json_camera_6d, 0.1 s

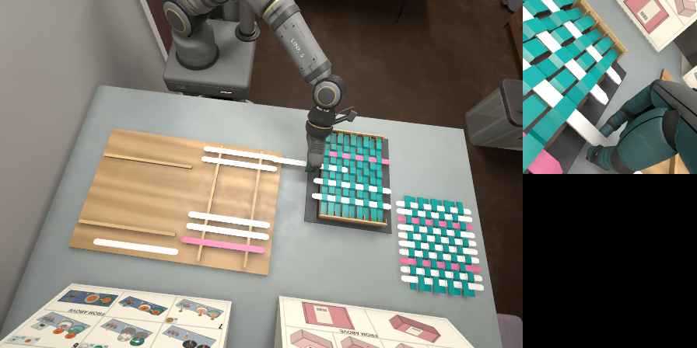R 139 -28 707, -5 28 96, -15 95 -28, 5, tips 13 26 105, 13 52 105, 6 36 61. Base. Camera 690, 5 -33 -94
{"arm": {"position": [0.139, -0.028, 0.707], "rotation": [0.988, 0.155, 0.006, -0.147, 0.948, -0.284], "gripper": 0.005, "thumb": [0.013, 0.026, 0.105], "index": [0.013, 0.052, 0.105], "middle": [0.006, 0.036, 0.061]}, "base": [0.000, 0.000, 0.000]}

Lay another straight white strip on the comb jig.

{"arm": {"position": [0.160, -0.024, 0.707], "rotation": [0.988, 0.153, 0.003, -0.146, 0.947, -0.285], "gripper": 0.003, "thumb": [0.012, 0.027, 0.104], "index": [0.013, 0.051, 0.105], "middle": [0.006, 0.036, 0.061]}, "base": [0.000, 0.000, 0.000]}
